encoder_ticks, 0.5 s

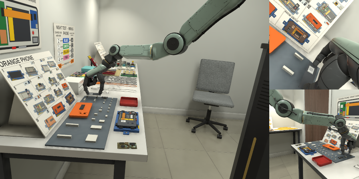R joints -31 35 49 24 -54 -43, 633 423 50, 0 0 -100, 44 90 0, 35, tips 19 18 149, 20 91 150, 8 53 77, -14 50 68. Torso joints 700. Base. Camera -387 771 376, 82 -50 -27, -50 -86 8
1701,2446,2604,2321,1430,1564,35,19,18,149,20,91,150,8,53,77,-14,50,68,700,0,0,2048

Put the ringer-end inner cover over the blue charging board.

1668,2271,2911,2266,1320,1670,20,20,28,148,21,82,149,8,53,77,-14,50,68,700,0,0,2048
